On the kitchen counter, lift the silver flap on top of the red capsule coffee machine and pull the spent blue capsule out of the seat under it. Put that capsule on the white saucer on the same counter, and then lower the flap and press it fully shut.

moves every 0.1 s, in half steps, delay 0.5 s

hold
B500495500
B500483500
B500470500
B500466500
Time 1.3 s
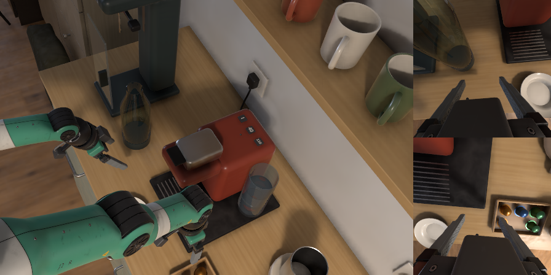C557 R521774339500600500549500413080e489669310 L473773403542588524549500413080e399692361

B500475500
hold
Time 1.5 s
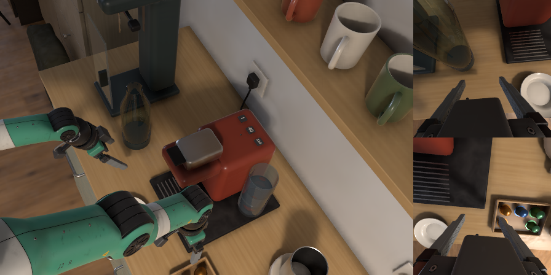C557 R521774339500600500549500413080e489669310 L473773403542588524549500413080e399692361

hold
hold
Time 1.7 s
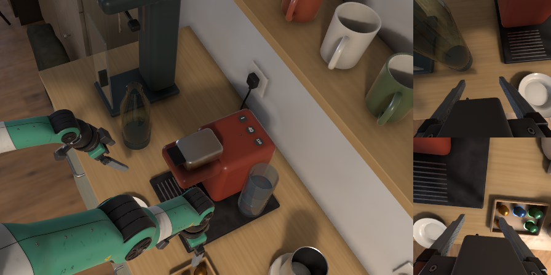C557 R525774333500600500549500413080e491669306 L477773396542588523549500413080e402692356

hold
hold
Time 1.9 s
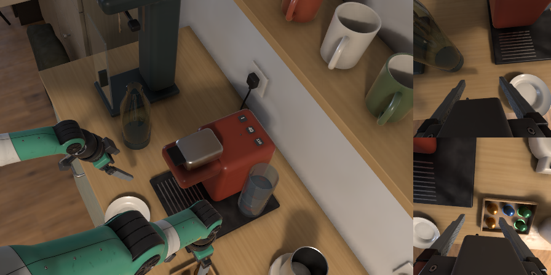C557 R527774329500600500549500413080e495669300 L479773392542588523549500413080e405692351

hold
hold
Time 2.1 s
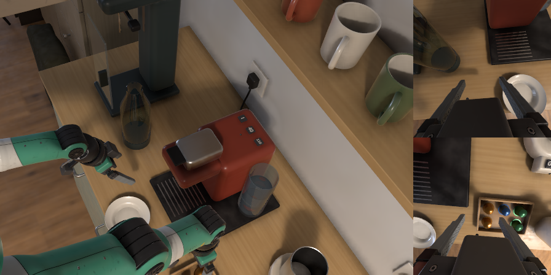C557 R527774329500600500549500413080e495669300 L479773392542588524549500413080e405692351

L506488494504500495488
L512472487505500489500
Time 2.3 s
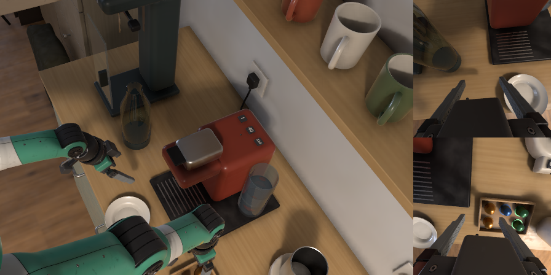C557 R527774329500600500549500413080e495669300 L479773392542588524549500413080e405692351

L524448476510500480500
L534426464515500473500
L545406455519500464500
L551392449523500459500
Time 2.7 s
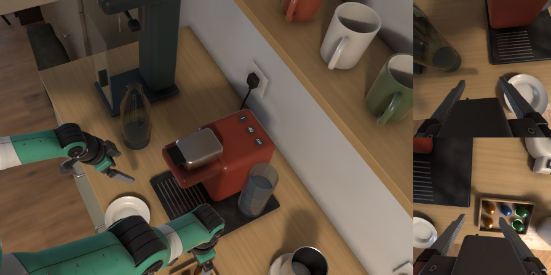C557 R527774329500600500549500413080e495669300 L479773392542588524549500413080e405692351

L554382446524500455500
L556378442524502455500
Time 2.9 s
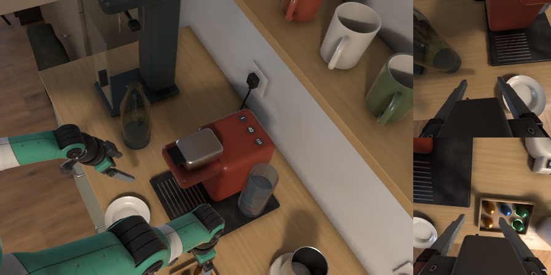C557 R527774329500600500549500413080e495669300 L480770391545585526549500413068e403692350

L556376440525502453500
L554376439524502455500
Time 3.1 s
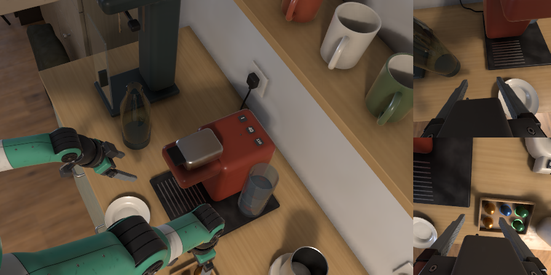C557 R527774329500600500549500413080e495669300 L483764388551581529549500413068e398691348

L551380443522502455500
L547390450521500458500
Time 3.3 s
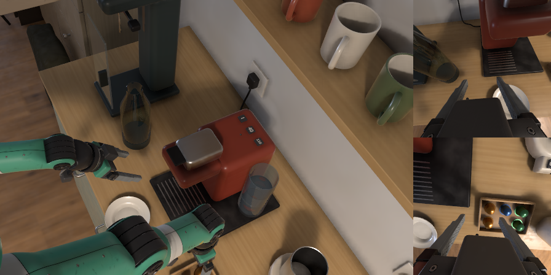C557 R527774329500600500549500413080e495669300 L487755384560573535550501413068e394691348

L535414461516500467500
L525438472511500476500
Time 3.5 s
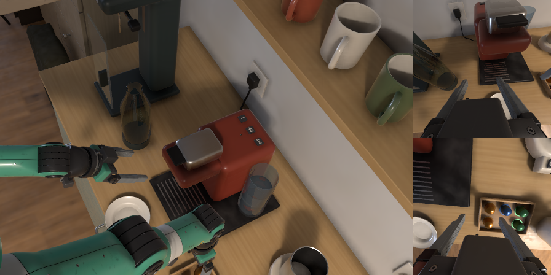C557 R527774329500600500549500413080e495669300 L492744379569560540549501413068e391690350

L516464482
L509480490505500491500
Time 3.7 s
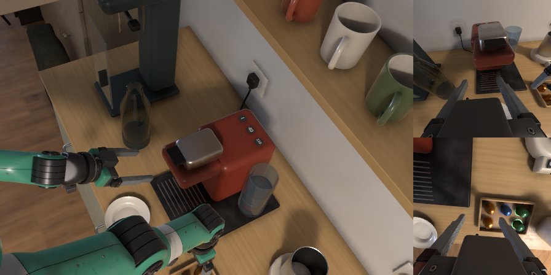C557 R527774329500600500549500413080e495669300 L495737375574553542549501413068e390690352

L506490495
L503494497
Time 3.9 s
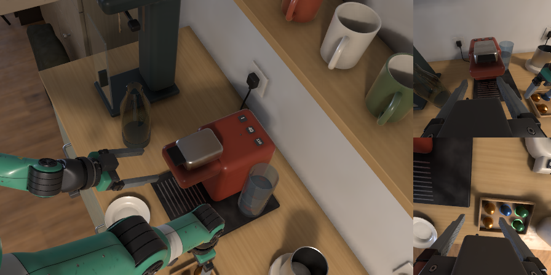C557 R527774329500600500549500413080e495669300 L498728371579541545549500413068e390690354

hold
hold
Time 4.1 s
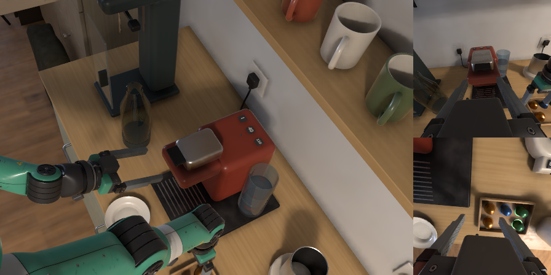C557 R527774329500600500549500413080e495669300 L499725370581538546549500413068e391690355

hold
L510504507
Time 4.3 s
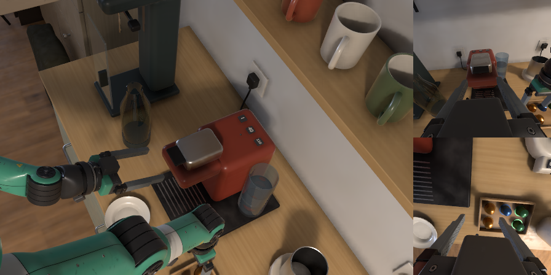C557 R527774329500600500549500413080e495669300 L500725370581536546549500413068e392690355

L521508515
L536512526
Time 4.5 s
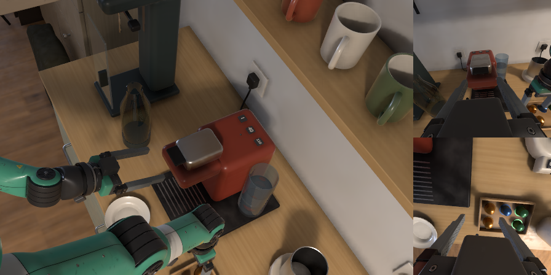C557 R527774329500600500549500413080e495669300 L500724370581536546549500413068e392690355

L544514533
L548514534
L549512532
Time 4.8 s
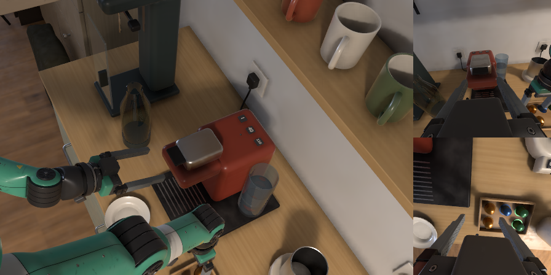C557 R527774329500600500549500413080e495669300 L500724370581536546549500413068e392690355

L540508525
L532506518
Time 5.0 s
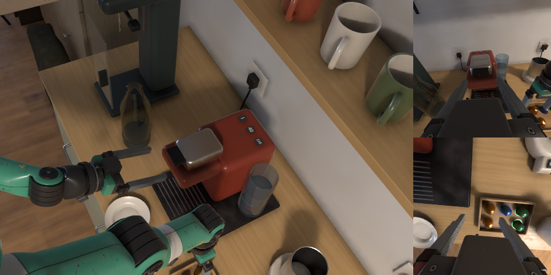C557 R527774329500600500549500413080e495669300 L502725371581536546549500413068e394691354

L521504513
L515504507
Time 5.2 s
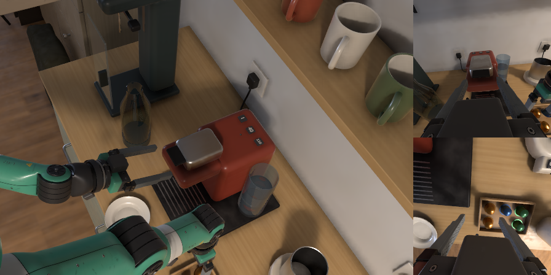C557 R527774329500600500549500413080e495669300 L507727374581536546549500413068e397691352

L509502505
hold
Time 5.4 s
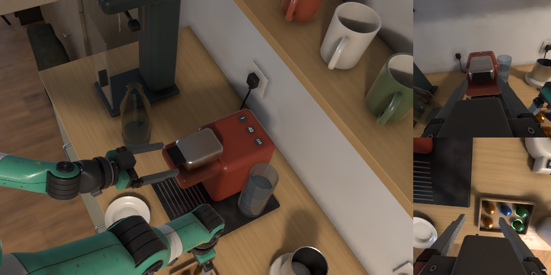C557 R527774329500600500549500413080e495669300 L510727376581536546549500413068e400692352

hold
L500500500500502500460
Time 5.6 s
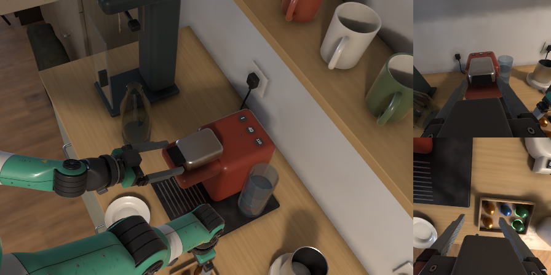C557 R527774329500600500549500413080e495669300 L512728377581536546549500413068e402692351

L500500500500502500460
L500500500500500500460
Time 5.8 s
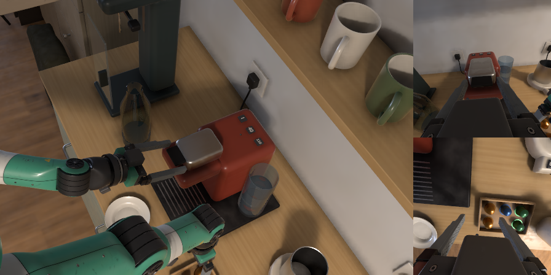C557 R527774329500600500549500413080e495669300 L512728378581536546549500413068e403692351

L502500501500500500460
L503500499500500500460
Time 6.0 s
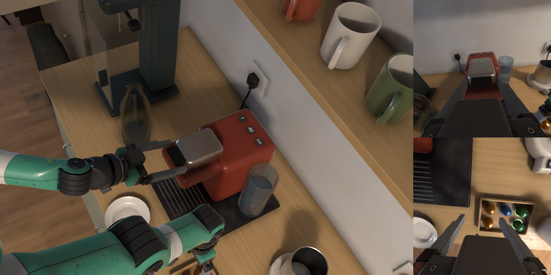C557 R527774329500600500549500413080e495669300 L513728378581536546549500413068e403692351

L503500499500500500490
L503500499500500500490
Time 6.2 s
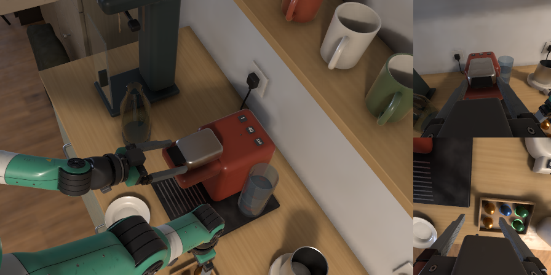C557 R527774329500600500549500413080e495669300 L513728378582536546549500413052e403692351

L503500499500500500490
hold
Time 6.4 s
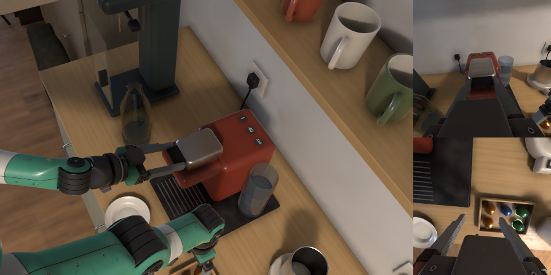C557 R527774329500600500549500413080e495669300 L513728378581536546549500413049e403692351

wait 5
L501496498
L501488498
L501476498
L503462499
L504440499
L510418503
L520414508
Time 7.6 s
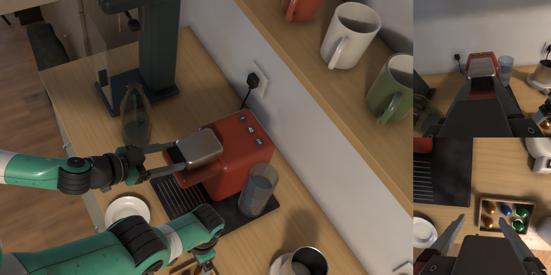C557 R527774329500600500549500413080e495669300 L513728378581536546549500413049e403692351

L531404516
L547400525
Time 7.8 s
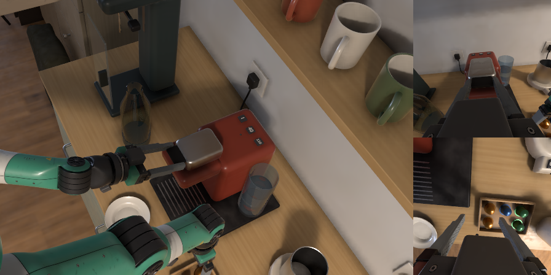C557 R527774329500600500549500413080e495670300 L513727378581537546549500413050e403692351

L561400532504500495500
L572412539
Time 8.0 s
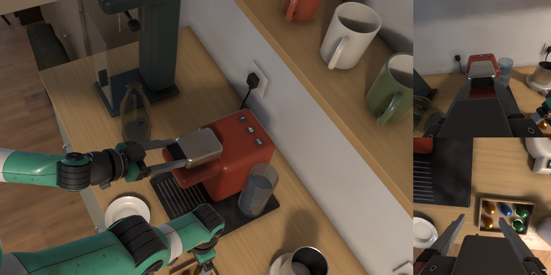C557 R527774329500600500549500413080e495669300 L513720378581537546549500413050e402692351

L581424544
L586442546
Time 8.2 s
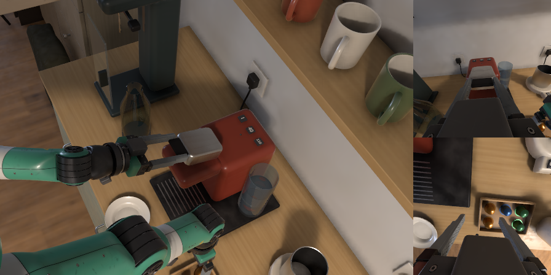C557 R527774329500600500549500413080e495669300 L515714379581537546549500413050e403692351

L586458546
L581474544
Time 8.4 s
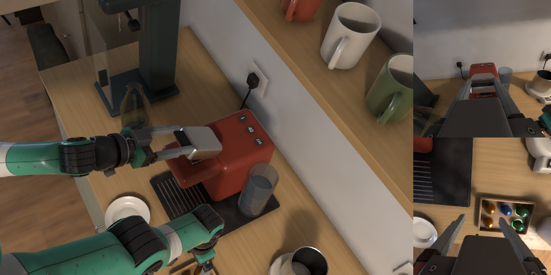C557 R527774329500600500549500413080e495669300 L518708381581537546549500413050e407692351

L572486539
L558496530
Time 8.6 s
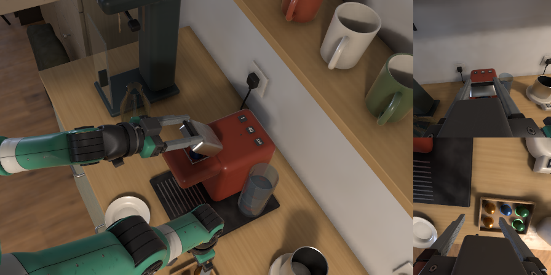C557 R527774329500600500549500413080e495669300 L525701385581536546549500413050e413691352

L544502522
L529504515
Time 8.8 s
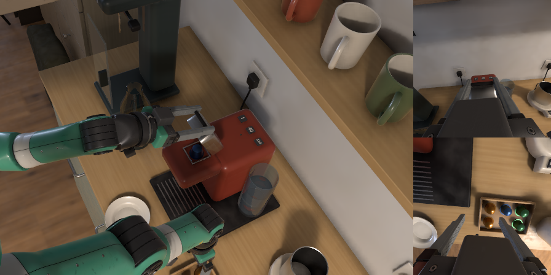C557 R527774329500600500549500413080e495669300 L531697388581535546549500413050e420690353

L519504508
L511504504501500498500
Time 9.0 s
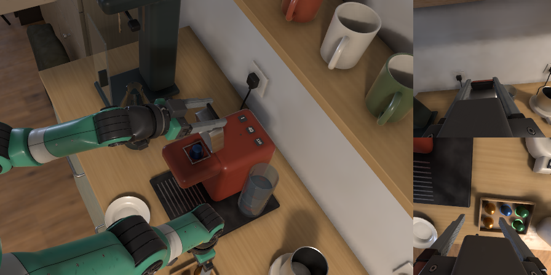C557 R527774329500600500549500413080e495669300 L536696391582535546549500413050e426689354

L508504502501500498518
hold
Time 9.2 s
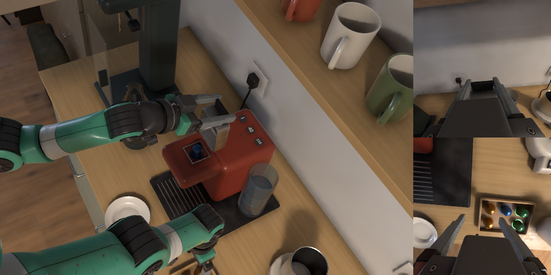C557 R527774329500600500549500413080e495669300 L540696393582535546549500413050e430688355

hold
hold
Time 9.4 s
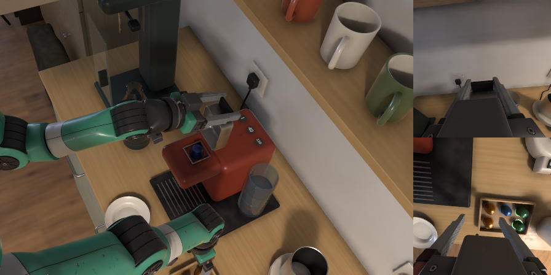C557 R527774329500600500549500413080e495669300 L541696394582535546549500413050e431687355

hold
hold
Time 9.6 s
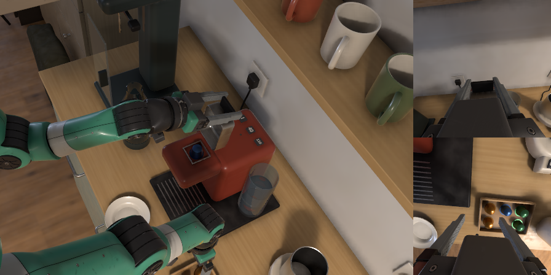C557 R527774329500600500549500413080e495669300 L541696394582535546549500413050e432687355

hold
L485498493
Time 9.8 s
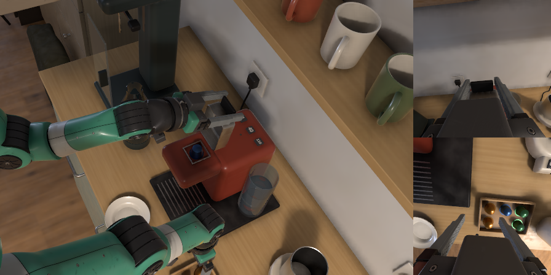C557 R527774329500600500549500413080e495669300 L542696394582534546549500413068e432687355

L471496485
L445494468
L424496456499502502500
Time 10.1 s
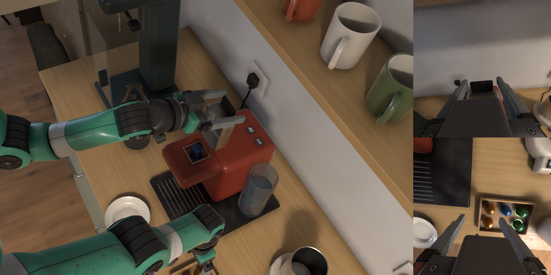C557 R527774329500600500549500413080e495669300 L542697394582534546549500413068e432687355

L407520448498508508500
L405550450493514515479
L420588461490522524500
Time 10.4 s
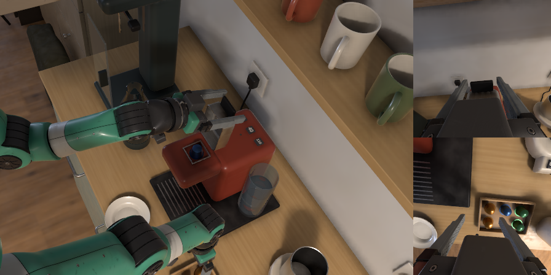C557 R527774329500600500549500413080e495669300 L540696393582534546549500413068e431687355

L443616474487526529500
L464626487486528531500
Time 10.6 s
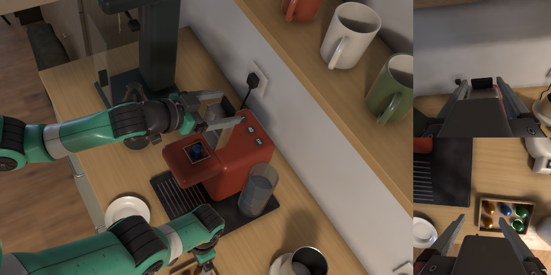C557 R527774329500600500549500413080e495669300 L535696390582534546549500413068e426689354

L477622493487526529500
L485596495491522522500
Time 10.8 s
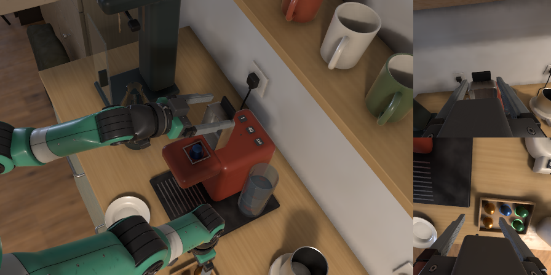C557 R527774329500600500549500413080e495669300 L530697387582536545548500412068e419691353

L489568496493516517500
L492542498
